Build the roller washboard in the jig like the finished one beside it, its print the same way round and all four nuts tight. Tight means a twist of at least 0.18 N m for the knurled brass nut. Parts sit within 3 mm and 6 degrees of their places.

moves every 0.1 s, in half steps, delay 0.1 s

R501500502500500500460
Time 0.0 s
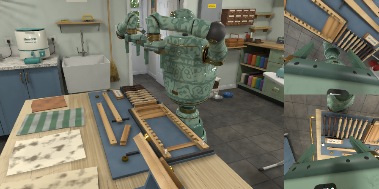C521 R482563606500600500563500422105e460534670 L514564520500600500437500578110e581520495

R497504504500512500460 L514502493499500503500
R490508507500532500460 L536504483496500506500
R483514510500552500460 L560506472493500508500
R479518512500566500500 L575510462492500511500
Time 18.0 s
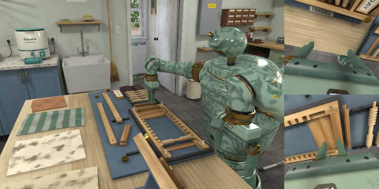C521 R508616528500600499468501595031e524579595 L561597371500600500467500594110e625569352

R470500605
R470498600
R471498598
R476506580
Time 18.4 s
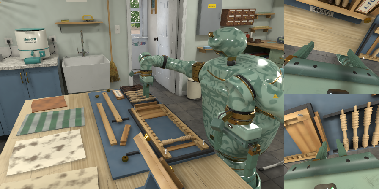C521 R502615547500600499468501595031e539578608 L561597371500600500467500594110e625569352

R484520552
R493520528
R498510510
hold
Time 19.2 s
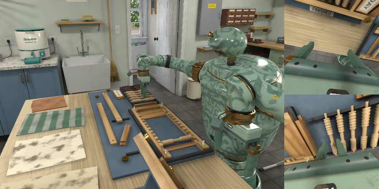C521 R500619555500600499468501595031e544578611 L561597371500600500467500594110e625569352

R500528500500498500500
R500532500
R502528499
R502524499
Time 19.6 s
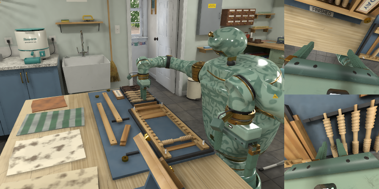C521 R500626554500600500467500594031e544579611 L561597371500600500467500594110e625569352

R501520502
R501510502
hold
R500500500
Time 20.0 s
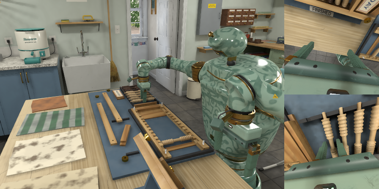C521 R500628555500600500467500594031e544579612 L561597371500600500467500594110e625569352

R500500500500500500470
hold
hold
hold
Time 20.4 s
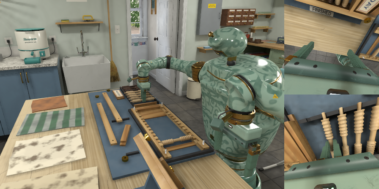C521 R500628555500600500467500594012e544579612 L561597371500600500467500594110e625569352

R500494500
R500468500
R502442495
R512438465
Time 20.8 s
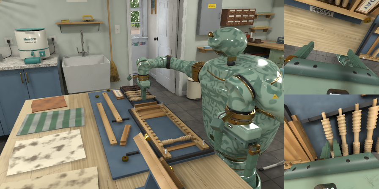C521 R500622554500600499467501594012e544579611 L561597371500600500467500594110e625569352

R521450433
R526472410
R531492401
R534500398e431500438
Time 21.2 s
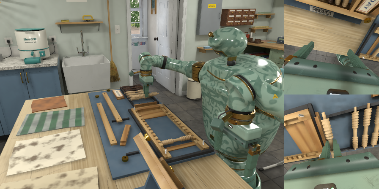C521 R505615536500600500467500594012e531579602 L561597371500600500467500594110e625569352

R534500398
R534500398
R533500396
R533500396
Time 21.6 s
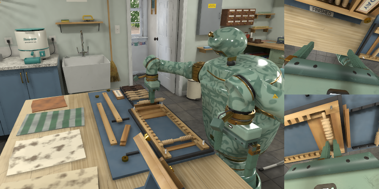C521 R514615511500600501467499594012e516579584 L561597371500600500467500594110e625569352

R531500397
R531500397
R533500396
R534500398
